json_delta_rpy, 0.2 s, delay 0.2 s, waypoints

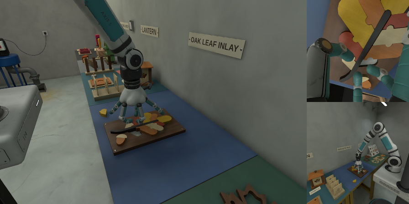R 484 80 52, 1 -1 -100, -46 -89 0, 35, tips 0 -25 132, 112 -36 130, 15 20 132, -15 21 132, -110 -36 132. Base. Camera 330 -461 439, 35 80 -48, 92 -40 -1

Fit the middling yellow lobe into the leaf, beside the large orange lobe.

{"arm": {"position": {"x": -38.8, "y": 60.8, "z": 0.0}, "rotation": {"roll": 0.2, "pitch": 0.5, "yaw": 37.6}, "grip": 0.21, "thumb": {"thumb_x": 0.0, "thumb_y": 0.8, "thumb_z": -0.7}, "index": {"index_x": 1.2, "index_y": -0.2, "index_z": -1.1}, "middle": {"middle_x": -1.0, "middle_y": -1.0, "middle_z": 0.0}, "ring": {"ring_x": 0.5, "ring_y": -1.2, "ring_z": -0.8}, "little": {"little_x": -3.5, "little_y": -0.8, "little_z": -3.6}}, "base": {"forward": -0.3, "left": 0.6, "turn_left": 0.0}}
